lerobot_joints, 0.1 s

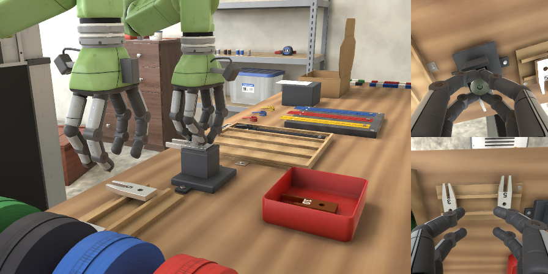R joints -5 -30 57 79 50 -135 -35, 410 -167 111, 0 0 -100, 0 100 0, 42, tips 19 -29 147, 18 29 147, -18 29 147, -18 -29 147. L joints -25 -15 51 65 135 127 -129, 439 35 88, 0 0 -100, -32 -95 0, 0, tips 19 8 146, 18 -8 146, -18 -7 145, -18 9 146. Torso joints 804. Base. Camera 779 -559 289, -46 84 -29, 88 48 -1
{"right_j1.pos": -5.2, "right_j2.pos": -29.6, "right_j3.pos": 57.3, "right_j4.pos": 78.6, "right_j5.pos": 50.4, "right_j6.pos": -134.7, "right_j7.pos": -34.7, "right_grip.pos": 33, "right_thumb_x.pos": 18.7, "right_thumb_y.pos": -29.0, "right_thumb_z.pos": 147.2, "right_index_x.pos": 18.4, "right_index_y.pos": 29.0, "right_index_z.pos": 147.0, "right_middle_x.pos": -18.4, "right_middle_y.pos": 29.3, "right_middle_z.pos": 147.1, "right_ring_x.pos": -18.4, "right_ring_y.pos": -29.1, "right_ring_z.pos": 146.8, "left_j1.pos": -24.5, "left_j2.pos": -14.6, "left_j3.pos": 51.1, "left_j4.pos": 65.0, "left_j5.pos": 134.8, "left_j6.pos": 126.8, "left_j7.pos": -129.0, "left_grip.pos": 0, "left_thumb_x.pos": 18.5, "left_thumb_y.pos": 8.1, "left_thumb_z.pos": 145.9, "left_index_x.pos": 18.4, "left_index_y.pos": -8.3, "left_index_z.pos": 146.2, "left_middle_x.pos": -18.4, "left_middle_y.pos": -7.1, "left_middle_z.pos": 145.4, "left_ring_x.pos": -18.4, "left_ring_y.pos": 8.6, "left_ring_z.pos": 146.0, "t1.pos": 804.5, "forward.pos": 0.0, "left.pos": 0.0, "turn_left.pos": 0.0}

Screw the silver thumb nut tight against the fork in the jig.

{"right_j1.pos": -5.2, "right_j2.pos": -29.7, "right_j3.pos": 57.3, "right_j4.pos": 78.6, "right_j5.pos": 50.5, "right_j6.pos": -134.8, "right_j7.pos": -34.7, "right_grip.pos": 34, "right_thumb_x.pos": 18.7, "right_thumb_y.pos": -29.1, "right_thumb_z.pos": 147.2, "right_index_x.pos": 18.4, "right_index_y.pos": 28.7, "right_index_z.pos": 147.0, "right_middle_x.pos": -18.4, "right_middle_y.pos": 29.4, "right_middle_z.pos": 147.1, "right_ring_x.pos": -18.4, "right_ring_y.pos": -29.7, "right_ring_z.pos": 146.8, "left_j1.pos": -24.5, "left_j2.pos": -16.4, "left_j3.pos": 54.9, "left_j4.pos": 61.9, "left_j5.pos": 136.1, "left_j6.pos": 124.8, "left_j7.pos": -156.7, "left_grip.pos": 5, "left_thumb_x.pos": 18.5, "left_thumb_y.pos": 13.1, "left_thumb_z.pos": 146.0, "left_index_x.pos": 18.4, "left_index_y.pos": -12.3, "left_index_z.pos": 146.2, "left_middle_x.pos": -18.4, "left_middle_y.pos": -12.1, "left_middle_z.pos": 146.4, "left_ring_x.pos": -18.4, "left_ring_y.pos": 12.6, "left_ring_z.pos": 146.0, "t1.pos": 804.4, "forward.pos": 0.0, "left.pos": -0.1, "turn_left.pos": 0.0}
